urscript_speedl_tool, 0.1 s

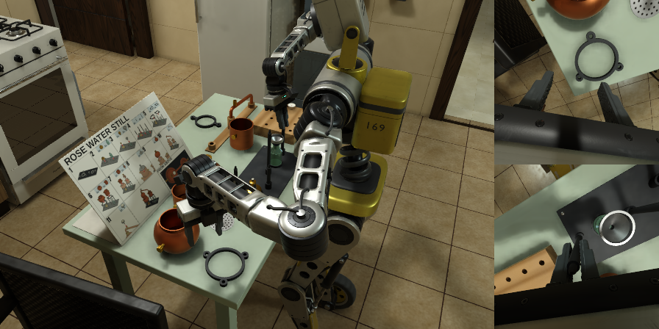R 127 810 1252, 20 97 -17, -66 0 -75, 11. L -107 796 722, 0 100 0, 88 0 48, 66. Base. Camera 945, 0 62 78, 100 0 0

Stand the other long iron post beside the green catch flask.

speedl(in_tool([-0.006, 0.000, 0.022, 0.00, 0.00, 0.00]), a=5) # right
rq_move(254) # right
speedl(in_tool([0.000, 0.000, 0.000, 0.00, 0.00, 0.00]), a=5) # left
rq_move(103) # left
set_base([0.000, 0.000, 0.00])
